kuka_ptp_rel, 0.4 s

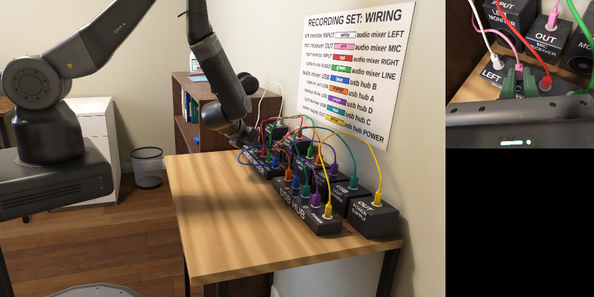R joints 20 60 92 126 32 -151, 649 -77 816, 78 16 -60, 20 -98 -1, 11. Torso joints 478. Base. Camera 19 -835 1153, 52 79 -34, 84 -55 0

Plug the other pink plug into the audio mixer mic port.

PTP_REL {A1 0.05, A2 -0.23, A3 0.22, A4 0.17, A5 0.18, A6 -0.30}
GRIP(0.0)
